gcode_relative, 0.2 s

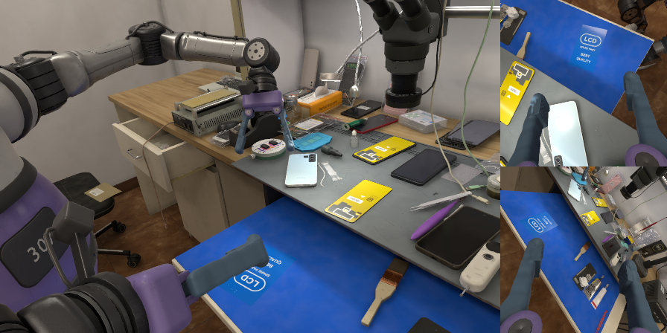R 472 -114 200, 30 86 -41, 90 -11 43, 100. L 473 349 111, -1 -57 -82, -100 3 -1, 100. Camera 585 -378 455, -18 87 -47, 98 13 -13

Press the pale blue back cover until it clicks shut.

T2 G91 G1 X-1.8 Y-1.1 Z0.4
